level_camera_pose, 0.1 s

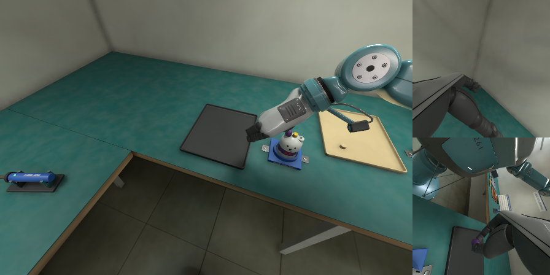R 122 305 275, -23 89 40, -88 -2 -47, 2, tips 15 35 125, 15 60 126, 6 44 67. L -112 -26 328, 52 56 64, 76 3 -65, 96, tips 15 12 123, 21 -106 124, 4 -106 125. Base. Camera 406, 0 75 66, 100 0 0
R531576319477589540412498453002t500500500i500500500m500500500 L472494332552556564576503435096t500500500i500500500m500500500 B500500500

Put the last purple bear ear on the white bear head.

R542570320475589539414498449000t501508498i501492498m500500498
